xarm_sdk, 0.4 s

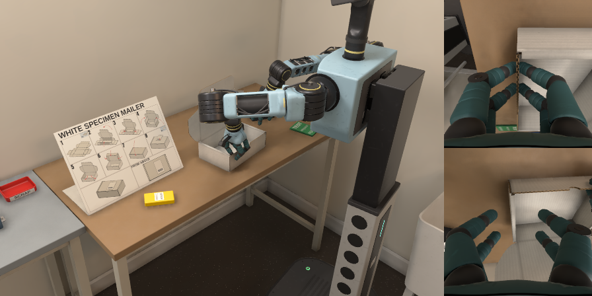R 425 -75 138, 24 13 -96, 1 99 13, 56, tips 19 -36 131, 19 36 131, -19 36 131, -19 -36 131. L 406 113 60, -1 -21 -98, 100 -2 -1, 0, tips 18 6 130, 19 -6 130, -19 -6 130, -19 6 130. Base. Camera -428 1284 991, 52 -67 -53, -78 -62 1
right.set_servo_cartesian([425.4, -75.5, 138.0, 172.1, 14.0, 177.7])
right.set_gripper_position(423)
right.move_thumb(18.9, -36.0, 130.9)
right.move_index(18.6, 35.8, 131.2)
right.move_middle(-18.6, 35.6, 130.7)
right.move_ring(-18.6, -35.8, 130.9)
left.set_servo_cartesian([405.7, 113.2, 60.1, -179.4, 12.1, 88.8])
left.set_gripper_position(0)
left.move_thumb(18.4, 6.0, 129.9)
left.move_index(18.6, -6.3, 130.0)
left.move_middle(-18.6, -6.2, 130.3)
left.move_ring(-18.6, 6.0, 130.2)
base.move(0.0, 0.0, 0.0)

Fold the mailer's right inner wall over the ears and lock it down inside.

right.set_servo_cartesian([425.1, -75.7, 137.6, 172.2, 13.9, 177.7])
right.move_thumb(18.9, -35.4, 131.2)
right.move_index(18.6, 36.5, 131.3)
right.move_middle(-18.6, 35.8, 130.6)
right.move_ring(-18.6, -36.3, 130.8)
left.set_servo_cartesian([408.8, 113.3, 60.5, -179.7, 12.0, 88.8])
left.move_thumb(18.4, -17.3, 115.6)
left.move_index(18.6, 27.7, 103.9)
left.move_middle(-18.6, 28.6, 102.5)
left.move_ring(-18.6, -28.9, 103.2)
